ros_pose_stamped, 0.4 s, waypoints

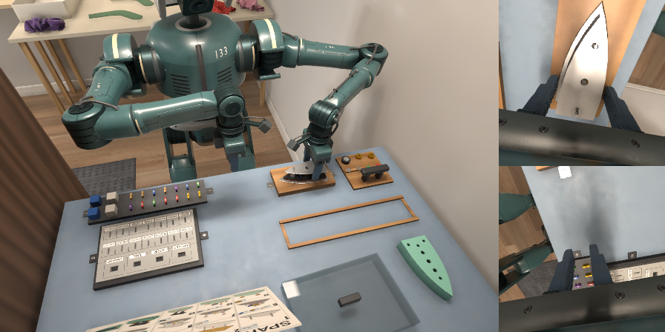R 360 39 152, -1 0 -100, 100 0 -1, 23. L 351 287 56, 0 0 -100, -100 0 0, 65. Base. Camera 900 -44 743, -65 15 -74, 23 97 0
right_pose: {position: {x: 0.3603, y: 0.0389, z: 0.1517}, orientation: {x: -0.707, y: -0.708, z: 0.002, w: 0.004}}
right_gripper: {position: 0.0227}
left_pose: {position: {x: 0.3513, y: 0.2872, z: 0.0563}, orientation: {x: -0.706, y: 0.708, z: 0.000, w: 0.001}}
left_gripper: {position: 0.0653}
base: {forward: 0.0000, left: 0.0000, turn_left: 0.000}

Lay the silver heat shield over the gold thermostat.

right_pose: {position: {x: 0.3605, y: 0.0390, z: 0.1516}, orientation: {x: -0.707, y: -0.708, z: 0.002, w: 0.004}}
left_pose: {position: {x: 0.3513, y: 0.2871, z: 0.0632}, orientation: {x: -0.705, y: 0.709, z: 0.000, w: 0.002}}
left_gripper: {position: 0.0583}
base: {forward: -0.0001, left: 0.0002, turn_left: 0.000}
